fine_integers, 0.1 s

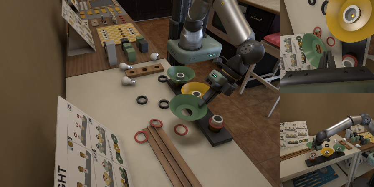R 655 -307 950, 0 -60 -80, 0 80 -60, 4. Base. Camera 1055 -657 1424, -73 21 -65, 30 95 -3
65543,-30688,95003,-63,29812,-9841,367,0,0,0

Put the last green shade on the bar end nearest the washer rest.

68065,-25058,95402,-82,29795,-9872,0,-16,-1,0
